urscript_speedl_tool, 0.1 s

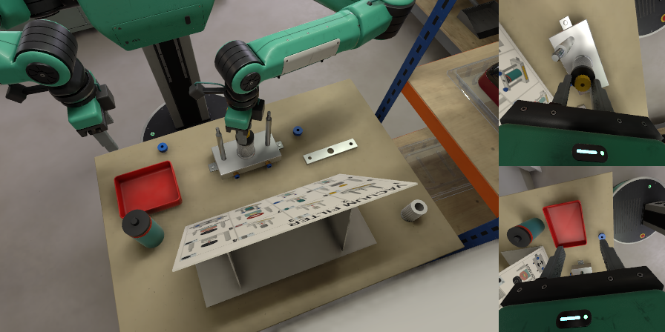R -307 529 352, 0 100 -1, -34 1 94, 60. L -29 620 408, 0 100 0, 24 0 97, 36. Base. Camera 745, -3 89 45, 100 3 0

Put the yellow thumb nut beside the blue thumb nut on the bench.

speedl(in_tool([0.000, 0.000, 0.000, 0.00, 0.00, 0.00]), a=5) # right
rq_move(115) # right
speedl(in_tool([0.000, 0.000, 0.000, 0.00, 0.01, 2.20]), a=5) # left
rq_move(171) # left
set_base([0.000, 0.000, 0.00])
